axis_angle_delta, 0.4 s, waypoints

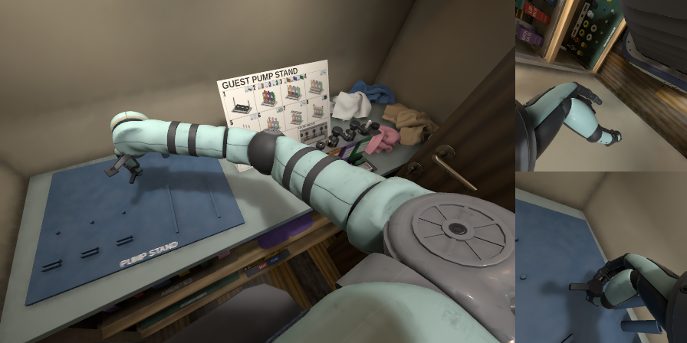R 608 43 917, 0 0 -100, 92 38 0, 23, tips 14 21 104, 20 56 106, 5 56 105. L 25 326 526, -48 23 -85, -86 5 50, 39, tips 13 -4 104, 12 -75 105, 6 -36 62. Base. Head -31 46. Camera 111 -41 1391, 52 -36 -77, -52 -85 5

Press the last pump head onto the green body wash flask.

right position: -0.1 -0.2 9.4; gripper: 0.8; thumb: 0.2 2.5 -0.9; index: -0.2 -1.4 -0.5; middle: 0.0 -1.0 -0.4
left position: 0.0 0.0 0.0; rotation: 0.89 -0.46 0.02 0.1; gripper: 3.9; thumb: 0.0 0.0 0.0; index: 0.0 0.0 0.0; middle: 0.0 0.0 0.0
base: 0.0 0.0 0.0
